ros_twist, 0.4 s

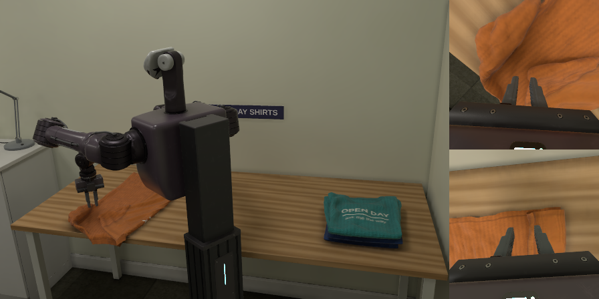R 689 -337 116, 17 -24 -96, -82 -58 0, 35. L 545 155 86, 1 0 -100, -22 -97 0, 20. Base. Camera -1221 793 938, 74 -58 -33, -63 -78 -5

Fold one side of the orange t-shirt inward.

right_twist: {linear: {x: 0.000, y: 0.000, z: 0.000}, angular: {x: 0.00, y: 0.00, z: 0.00}}
right_gripper: {position: 0.035}
left_twist: {linear: {x: -0.024, y: -0.002, z: -0.002}, angular: {x: 0.00, y: 0.00, z: 0.04}}
left_gripper: {position: 0.024}
cmd_vel: {linear: {x: 0.000, y: 0.000}, angular: {z: 0.000}}
